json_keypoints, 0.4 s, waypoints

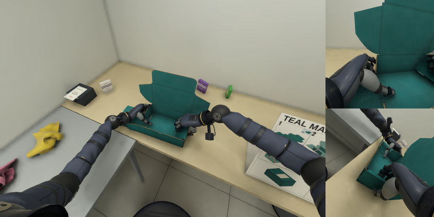R 495 -64 45, 2 7 -100, 26 96 7, 43, tips 15 21 124, 21 79 125, 4 80 125, -13 77 121, -27 78 109. L 606 124 28, 17 -77 -61, -91 12 -40, 65, tips 29 9 123, 16 -98 126, 6 -43 75, -10 -40 66, -21 -39 60. Base. Head 6 49. Camera 124 8 644, 65 7 -75, 10 -99 0
{"right": {"points": [492.6, -72.4, 164.4, 487.0, -94.7, 42.4, 503.5, -34.0, 46.9], "thumb": [15.1, 21.3, 124.1], "index": [20.7, 78.7, 125.2], "middle": [4.1, 79.9, 125.4], "ring": [-12.5, 76.6, 121.5], "little": [-27.2, 78.0, 109.1]}, "left": {"points": [585.2, 216.0, 102.1, 567.1, 128.6, 11.4, 644.3, 118.6, 45.3], "thumb": [28.9, 9.2, 123.1], "index": [15.6, -98.2, 125.8], "middle": [6.1, -43.3, 74.8], "ring": [-9.9, -39.7, 66.0], "little": [-21.4, -39.1, 59.5]}, "base": [0.0, 0.0, 0.000], "head": [0.105, 0.855]}

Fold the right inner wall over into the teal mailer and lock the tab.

{"right": {"points": [498.1, -60.1, 145.4, 492.7, -80.2, 25.3, 503.9, -39.0, 25.5], "thumb": [15.1, 28.3, 123.2], "index": [20.7, 71.7, 125.2], "middle": [4.1, 73.7, 125.4], "ring": [-12.5, 75.5, 121.4], "little": [-27.3, 72.9, 109.1]}, "left": {"points": [582.7, 212.7, 91.5, 573.8, 126.6, 1.3, 636.2, 117.2, 31.1], "thumb": [-2.2, 4.4, 120.9], "index": [16.6, -92.2, 126.8], "middle": [6.1, -43.2, 74.9], "ring": [-9.9, -39.7, 65.8], "little": [-21.3, -39.5, 59.2]}, "head": [0.102, 0.853]}
